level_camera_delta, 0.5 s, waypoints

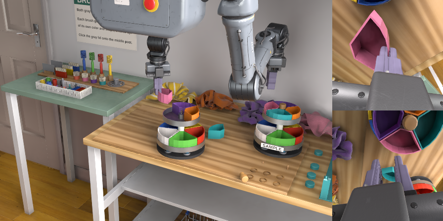R 419 571 1533, 0 100 0, -8 0 -100, 24. L -29 625 1592, 1 100 0, -98 1 -19, 3. Base. Camera 830, 0 41 91, 100 -1 0

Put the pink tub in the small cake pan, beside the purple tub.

R500500500 L516454423500565501497
